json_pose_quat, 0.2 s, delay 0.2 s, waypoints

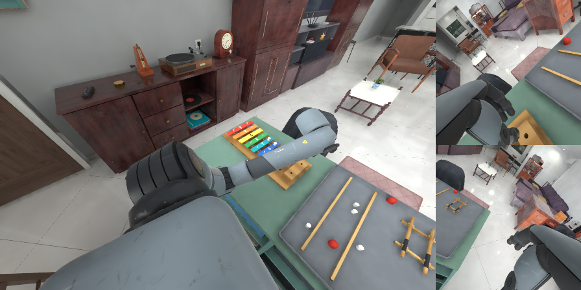R 336 -502 364, 0 0 -100, 100 0 0, 96, tips 17 -13 122, 29 106 123, 6 107 125, -18 107 121. L 620 241 104, -1 0 -100, -100 -2 1, 20, tips 17 -29 123, 25 -65 125, 6 -65 125, -13 -40 66. Base. Head 62 46. Camera 88 71 576, 33 61 -72, 88 -47 0
{"right": {"position": [0.336, -0.502, 0.364], "rotation": [0.000, 0.707, 0.707, 0.000], "gripper": 0.096, "thumb": [0.017, -0.013, 0.122], "index": [0.029, 0.106, 0.123], "middle": [0.006, 0.107, 0.125], "ring": [-0.018, 0.107, 0.121]}, "left": {"position": [0.620, 0.241, 0.104], "rotation": [0.004, 0.715, -0.699, -0.001], "gripper": 0.020, "thumb": [0.017, -0.029, 0.123], "index": [0.025, -0.065, 0.125], "middle": [0.006, -0.065, 0.125], "ring": [-0.013, -0.040, 0.066]}, "base": [0.000, 0.000, 0.000], "head": [1.082, 0.802]}

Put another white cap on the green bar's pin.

{"right": {"position": [0.336, -0.501, 0.365]}, "left": {"position": [0.635, 0.142, 0.094], "rotation": [0.004, 0.700, -0.714, -0.001]}}
